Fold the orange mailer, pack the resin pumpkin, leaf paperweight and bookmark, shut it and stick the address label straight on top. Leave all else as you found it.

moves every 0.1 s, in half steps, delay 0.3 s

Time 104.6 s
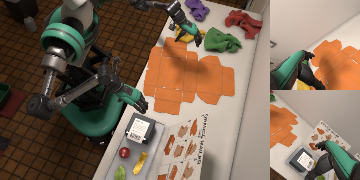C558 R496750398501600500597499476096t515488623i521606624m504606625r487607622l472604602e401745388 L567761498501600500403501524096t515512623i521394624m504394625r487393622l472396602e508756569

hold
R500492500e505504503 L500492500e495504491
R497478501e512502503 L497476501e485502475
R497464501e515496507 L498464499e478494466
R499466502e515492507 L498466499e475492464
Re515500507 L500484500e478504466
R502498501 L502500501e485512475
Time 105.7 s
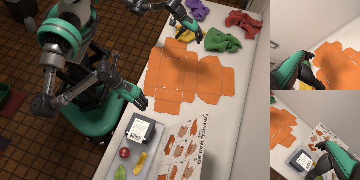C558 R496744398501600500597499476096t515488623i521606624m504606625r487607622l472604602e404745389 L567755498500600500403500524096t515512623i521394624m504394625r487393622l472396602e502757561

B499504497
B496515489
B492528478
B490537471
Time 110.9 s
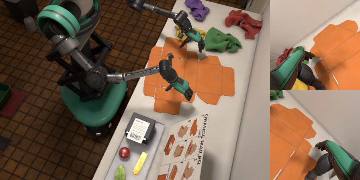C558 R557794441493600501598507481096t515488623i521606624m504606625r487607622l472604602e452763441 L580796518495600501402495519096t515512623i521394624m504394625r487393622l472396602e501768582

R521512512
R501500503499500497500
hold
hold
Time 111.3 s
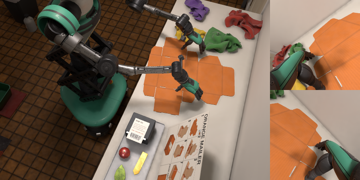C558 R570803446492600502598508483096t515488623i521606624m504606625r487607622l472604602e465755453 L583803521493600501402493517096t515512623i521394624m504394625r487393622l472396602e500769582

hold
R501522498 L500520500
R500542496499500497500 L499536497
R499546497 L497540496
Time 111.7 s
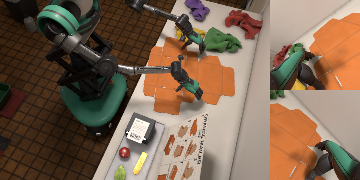C558 R570803446493600501598507483096t515488623i521606624m504606625r487607622l472604602e465755453 L583803521493600501402493517096t515512623i521394624m504394625r487393622l472396602e500769582

R499530502 L497530496
R494514517 L494522495
R483508527 L487514490
R463506523501504503500 L477510483500502500500
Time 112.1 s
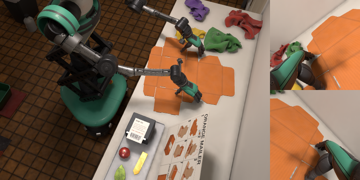C558 R571810446494600501598506483096t515488623i521606624m504606625r487607622l472604602e465756454 L583809521493600501402493517096t515512623i521394624m504394625r487393622l472396602e499770582

R441506508501508503500 L466510478e490510507
R429506500501508503500 L452508480501506503500m502504501
R426506498501508503500m500497501 L442506486500510504500m502505502
R426504498502510505500m500496501 L437506493500512504500m502507502
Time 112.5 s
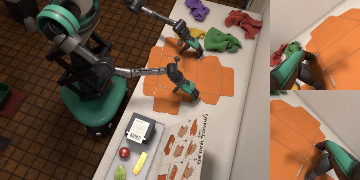C558 R566811450495600501598505481096t515488623i521607624m504608625r487607622l472604602e461762453 L580811519495600501402495517096t515512623i521394624m503390624r487393622l472396602e498772582

R428504499502510505500i500498501 L437506493500512504500
R428506498500508504500m500495501 L437508493502510505500m501507502
R428506499501508503500 L437508493502510505500i500502501m501507502
R428506499503508504500e441518475 L437508493502512505500m501508502
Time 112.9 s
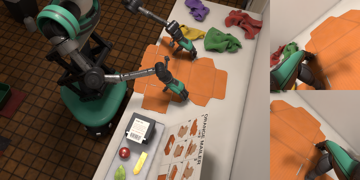C558 R552811450496600501597504475096t515488623i521607624m504608625r487607622l472604602e448772446 L570811516496600501403496523096t515512623i521393624m504391625r487393622l472396602e494775586

R428506499502510505500m500496501 L437506493500512504500
R428506499502508505500 L443500494502510505500i501502501m501508501
R433498497502508505500m500496501 L452486493501508507500
R459460494 L476454495
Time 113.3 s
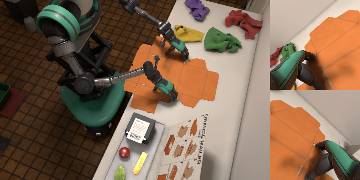C558 R538811450497600502595504470096t515488623i521606624m504607625r487607622l472604602e435777441 L558811515497600501404496529096t515512623i521394624m504392625r487393622l472396602e489779590

R486422491 L497430501i500499500m500501500
R503432495m500501500 L505444503500502500500m499496499
R501470498i500501500m500503500 L504478502m499495499
R500496500499500502500m500503499
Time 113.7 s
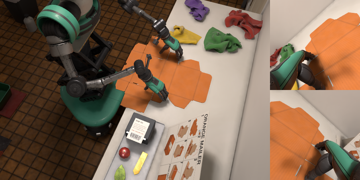C558 R527806449496600502594505466096t515488623i521605624m504604626r487607622l472604602e425779438 L550805514494600502406494533096t515512623i521396625m505399626r487393622l472396602e487780592

Li500499500m500498500
Lm500499500
hold
Rt517509502i501506498m500503500r500501500
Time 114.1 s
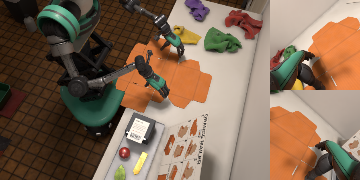C558 R527800448495600502594506466096t515488623i521605625m504606625r487607622l472604602e428777436 L551800514495600502406494534096t515512623i521395624m504395625r487393622l472396602e490779592

Rt548539497i502517492m500516497r499508497l499502499
Rt559569479i504531481m500526493r498521491l496506496
Rt537587460i504531477m500534485r497525486l492512490
Rt495580455i503519484m500526484r496526482l491514488
Rt477550470m500514490l492513487
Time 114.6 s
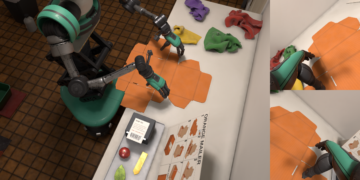C558 R527800448494600502594506466096t537499625i522611622m504612625r487609621l472605602e428777436 L551800514494600502406494534096t515512623i521395625m504394625r487393622l472396602e490779592

Ri501502498m500510491r498510490
Rt490506497
R496502505l499502497 L502496505t500497501i500503501m500503500r500503500l500502501
R479510532499496493500t498501500m500502497r500501499 L511484538504498497500t500492501i500505501m500508500r500508500l500506503
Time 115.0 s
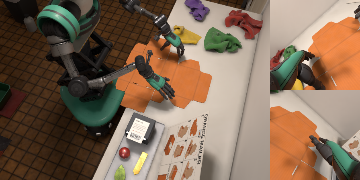C558 R527800448495600502594506466031t565597578i526639603m504647608r483641602l462619591e428777436 L551800514494600502406494534096t515512623i521395625m504394625r487393622l472396602e490779592

R457520564497492488500i500501499 L522474572504498495500t500490501m500510500r500510500l500507504
R446524583496490485500 L529472593505498494500t500495500m500505500r500505500
R444526587496488485500m500501498 L534478597503498495500t500497500i500498499m500503500r500503500l501500500
R445526585496488485500t501500500i500501499m500501498 L540488598l500501501e495478568
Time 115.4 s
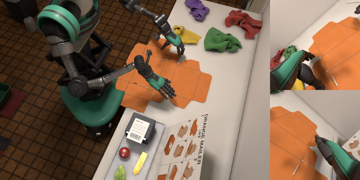C558 R526801450496600502594504466029t555603575i526640601m504654602r482644597l460621588e426778437 L552799517495600503406494534095t515509624i521399626m504397625r488397622l472398604e490778593

R444528582496488485500m500502497 L542500595i500496498
R446528583496488485500 L541508587i500496498r500501500
R445528585498488486500i500500499m500503496e449510514 L534518578t500494501i500494498m500501500
R445526585498488486500 L527532561t499500500i500493498
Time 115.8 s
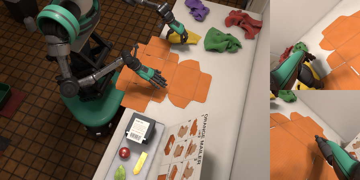C558 R515806467507600499596493474027t555604575i526641600m504651605r482645597l460621588e413783439 L559795536499600504405497532083t515502624i521405627m504404625r488403622l472402606e489775607

R446528578496490485500 L515546543t500501500i500496498
R454536565497492483500i500504495 L508548521
R464546545498494481500 L503542508i500498499
R475556526497496479500 L500538500
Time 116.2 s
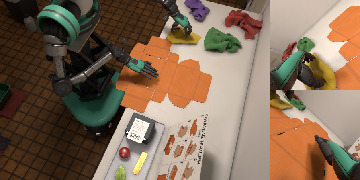C558 R504811485518598497597481483027t556604575i526639602m504651606r482645597l460621588e402785442 L566798552498600504405497533080t515499625i521403627m504405625r488404622l472405607e486772616

R481560513497498479500 L498534499
R489552506498498486500i501503496 L498524499t500497500i500493498m500501500r500502500l500499500
R497540501 Lt500488501i500498499m500504500
R500522500m500503497 Lt500479501i500503501m500506500
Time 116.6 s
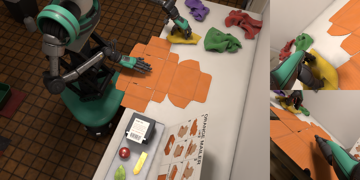C558 R497820495532595495594468487027t556604575i526640601m504650606r482645597l460621588e392786446 L567807555498600505405497532081t515501625i521405627m504405625r488404622l472405607e483774617

R500514500i501502497m501502498 Lt501480500i500506501m500507500r500502500l500501501
Rm501501498 Lt500490499i500503500r500503500l500503501
Ri501500498m501501498l500502497 Li500504499m500506500r500506500l500506502
Rl500502497 Li501505498m500508500r500510500l500509501
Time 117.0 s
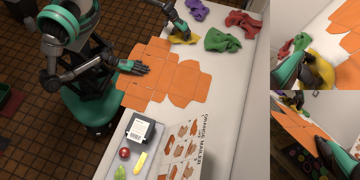C558 R496827496539592495591460489030t556604575i526643598m504654602r482645597l460621588e387786448 L567810555499600505405497532068t515491626i520406627m504408625r488406622l472404607e482774617

Ri501500498m501500499l500502496 Lt500502499i501503498m500506500r500509500
Ri501500498m501500499l499502496 Lm500505500r500507500l500505499
Ri501500498m501500499l499502496 Li500501500m500504500r500506500l500504500
Ri502500497m501500498l499502495
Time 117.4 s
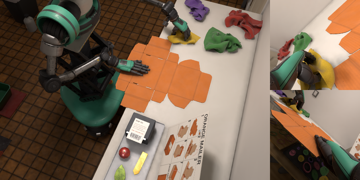C558 R496828496540592495591460489031t556604575i526644597m504654601r482645597l461621588e387786449 L567810555499600505405497532052t515481625i520411627m504416625r488412621l473413610e482775617

Rr500499501l500502497 Lr500503500
Rm501500498 Lt499501501r500502500l500501500
Ri501500498m501499498l500500501
Rm501498501r500498503 L503500499t500499500i500501500m500501500l500501500
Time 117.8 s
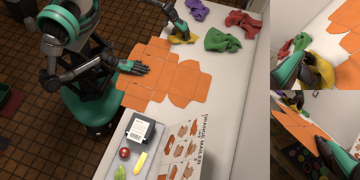C558 R496828496540592495591460489031t556604575i526645596m504655600r482645597l460623586e387786449 L567810555499600505405497532049t516482624i521413626m504421625r488421622l473419609e482775617

Rm500498502 L505502498t500493499i500504500m500503500
Ri499499503m500498503r500497504 L509504495t501488498i500507499m500504499r500501500
Rt499501499i499499504m500498503l500500499 L511504496t501487498i500507499m500505499r500502500l500502500
Rm500498503 L511506496t501489498i500507499m500505499r500504500l500504500
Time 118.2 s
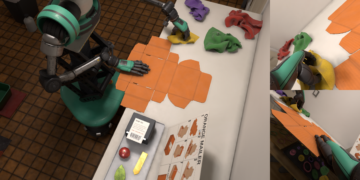C558 R496828496539592495591461489031t556604575i528644593m505655597r482646595l460623585e387786449 L567810555499600505405497532050t515483625i521414626m504422625r488422622l473420609e482774617

Ri499497505m500498504l500500499 Lt500492499i500506500m500505500r500505500l500505500
Ri499499502 L503504499502500501500t500494499i500506500m500505500r500505500l500505500
Rt500499501i499499502m499498504l500500501 Lt500495499i500505500m500505500r500504500l500504500
Ri499498502m499499501 Lt500495499i500506500m500505500r500504500l500504500
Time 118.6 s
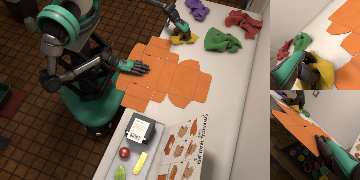C558 R496828496539592495591461489030t555604574i527645595m505654599r482646596l460623585e387786449 L569811554499600504405497532029t516470622i521422625m504428624r488425622l473423609e483775616

Ri500499502m500497503r501498502 Lt500496499i500505499r500504500l500504500
Rt501500500i500498502m500497504 Lt500496499i500504499m500504499r500504500l500504500
Rl500500499 Lt500496499i500504499m500504499r500504500l500504500
Rr501497503l500501499 Lm500503500
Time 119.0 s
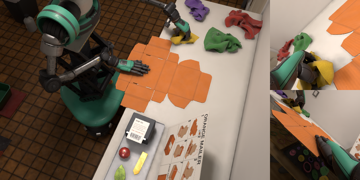C558 R496828496539592495591460489031t555604575i527645596m504655600r482646597l460623585e387786449 L570811554499600505405497532017t516463621i521428625m504434624r488430622l472428609e484775615

Ri500498502m500497504l500500499
Rt501500500i500498503 Lt500497500i500502500m500502500r500501500l500501500
Rl500499501 Lm500503500r500502500l500501500
Rt499500500m500498502 Lt500496499i500502500l500502500
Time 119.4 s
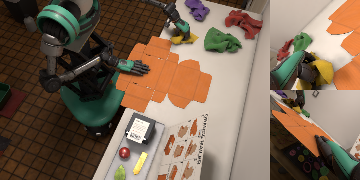C558 R496828496540592495591460489031t556604575i527644596m504654601r482645597l460623585e387786449 L570811554499600505405497532011t516461621i521432624m504437624r488435622l472433609e484775615

Ri499496504r501498503 Lt500495499i500502500m500504500r500502500l500502500
Li500502500r500502500l500502500
Rm499496504 Li500502500l500502500
Ri500498502 Lt500496499i500502500m500504499r500502500l500502500
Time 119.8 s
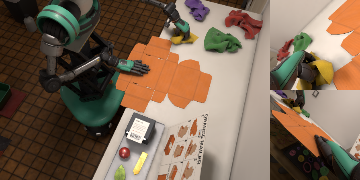C558 R496828496540592495591460489031t556604574i527644597m505654601r482645597l460623585e387786449 L570811554499600505405497532008t516460621i521434624m504438624r488437622l472435609e484775615

Rr501498502 Lt500495498r500502500l500502500
L501500503i500502499m500504499
L507488508i500502500r500502500l500501500
L516478514t500496499
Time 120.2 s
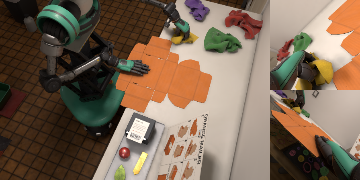C558 R496828496540592495591460489030t555604574i527644597m504654601r482645598l460623585e387786449 L570811554499600505405497532004t516458621i521436624m504440624r488439622l472438609e484775615

Rm500496504 L525474518
L529480522i500502499l500501500
L535488525t500496499m500503500r500501500
Rm500495505 L537496526l500501500
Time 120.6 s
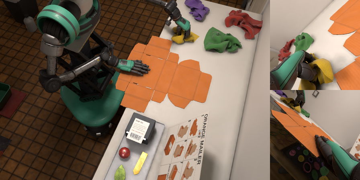C558 R496828496540592495591460489030t555604574i527644597m504654601r482645598l460623585e387786449 L571808556498600505405497532000t516455621i521438624m504442624r488441622l472439609e485774616

Rm500495506 L536502523i500502500
Rm500496505 L530508521i500503500m500503499l500501500
L524514515r500501500
L519518511t500495498m500504498l500501500
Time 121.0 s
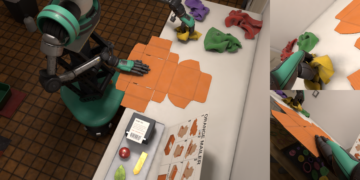C558 R496828496540592495591460489030t555604574i527644597m504653601r482645598l460623585e387786449 L578806561498600505405497532000t516455621i521438624m504443625r488442622l472440609e488771615

L510514507i500503499m500504499l500501500
hold
Rm499495505
Rr501499501 Lt500494498r500501500
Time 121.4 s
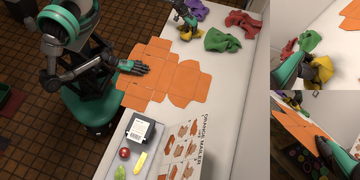C558 R496828496540592495591460489030t555604574i527644597m504654602r482645598l460623585e387786449 L583809564498600505405496532000t516455621i521438624m504443625r488443622l472441609e489771614

hold
Li500504499l501501500
Rm500495506
Lt500497499i500502500m500502499r499498500l500499500
Ri499497503 Lt499511502i500493501m500491500r499489501l498489502
Lt499528503i500482501m500483500r500481501l499480501
Lt499534502i500479500m500479500r501479500l500476499
Li500485500m500484500
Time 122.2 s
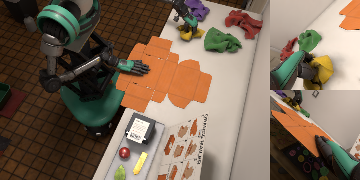C558 R496828496540592495591460489030t555604574i527644597m504654602r482645597l460623585e387786449 L583809564498600505405497532000t516456622i521438625m504444625r488444622l473442609e489771614

Lm500488500r500489499l501490499
Ri500498503
hold
hold
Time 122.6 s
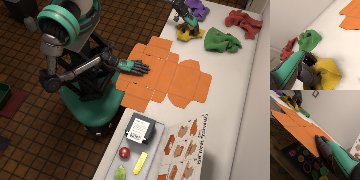C558 R496828496540592495591460489030t555604574i526643597m504653602r482645598l460623585e387786449 L583809564498600505405497532051t515487624i521418625m504423625r488422622l472417610e489771614

Ri500498502
Ri500499501r501499501
hold
Ri500498502
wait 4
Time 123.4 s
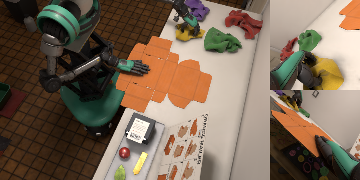C558 R496828496540592495591460489030t555604574i527643597m504654602r483645597l460623585e387786449 L583809564498600505405497532060t515491624i521416625m504416625r488415622l472413610e489771614

hold
L500490500
L495470502
L491448500
L489436495
L495428482
L502422459498500499500
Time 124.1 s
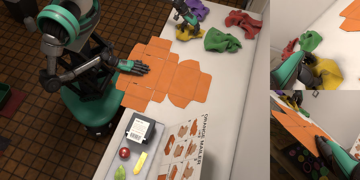C558 R496828496540592495591460489030t555604574i527643597m504653602r483645597l460623585e387786449 L582805564499600505405497532060t515491624i521416625m504416625r488415622l472413610e489770615

L507430433492500498500
L509456409486500496500
Rr500500501 L510480394481500493500
L510488388479500493500
